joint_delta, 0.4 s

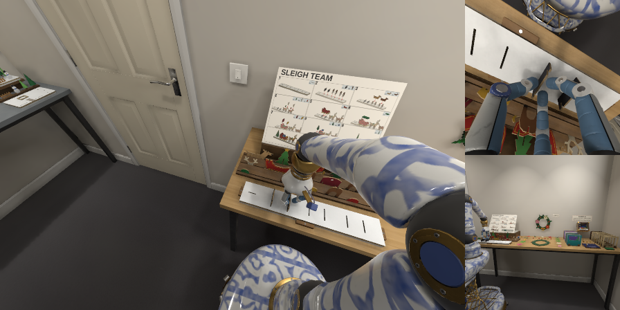R joints 4 -2 17 130 -2 53 -72, 353 62 57, -1 -3 -100, 7 100 -3, 15, tips 0 -16 147, 13 7 146, -13 8 146. Torso joints 402. Base. Head 16 48. Camera 16 174 605, 65 19 -74, 28 -96 0

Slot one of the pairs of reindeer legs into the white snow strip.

R510485497433516580685501t500500500i500500500m500500500 B500500500
